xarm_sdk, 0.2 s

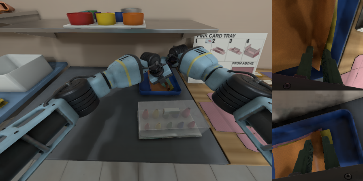R 825 -179 39, 60 11 -79, 2 -99 -13, 18. L 637 -168 42, 19 -58 -80, 3 -81 59, 18. Base. Head 2 44. Camera 216 2 393, 72 2 -70, 3 -100 0
right.set_servo_cartesian([825.3, -179.3, 39.4, -170.7, -36.6, -4.5])
right.set_gripper_position(143)
left.set_servo_cartesian([637.2, -167.7, 42.0, 143.4, -7.8, 7.6])
left.set_gripper_position(136)
base.move(0.0, 0.0, 0.0)
head.move(1.6, 44.1)

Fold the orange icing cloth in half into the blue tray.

right.set_servo_cartesian([824.6, -191.0, 38.5, -172.3, -36.3, -3.5])
left.set_servo_cartesian([637.5, -176.6, 41.9, 142.9, -7.7, 7.7])
base.move(0.0, 0.1, 0.0)
